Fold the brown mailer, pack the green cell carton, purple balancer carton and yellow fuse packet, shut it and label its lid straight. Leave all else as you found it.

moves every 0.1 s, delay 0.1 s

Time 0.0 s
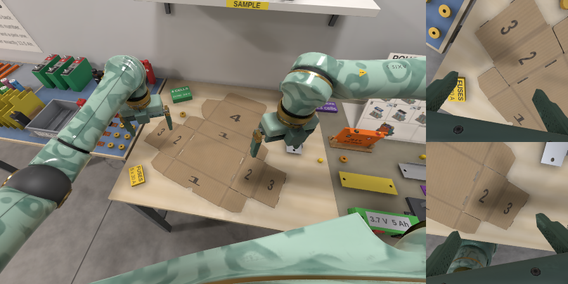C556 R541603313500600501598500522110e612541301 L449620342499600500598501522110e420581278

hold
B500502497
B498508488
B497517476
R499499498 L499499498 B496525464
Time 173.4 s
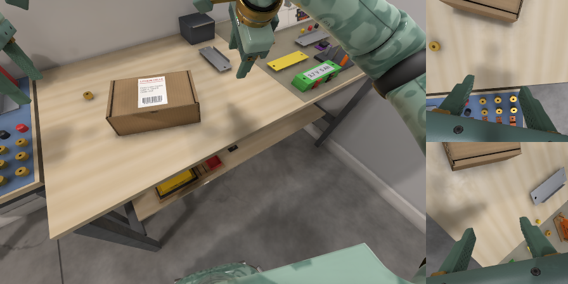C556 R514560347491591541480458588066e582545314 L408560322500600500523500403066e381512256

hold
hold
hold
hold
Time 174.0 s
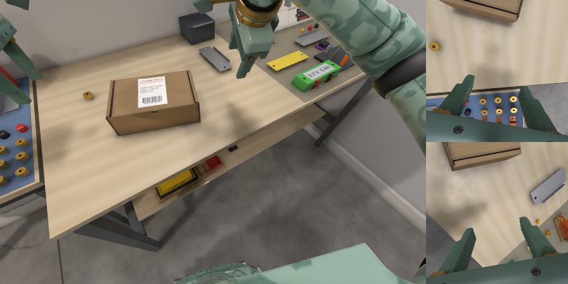C556 R514560347490591541480458588066e582545314 L408560322500600500523500403066e381512256

hold
hold
hold
hold
L500499499
done
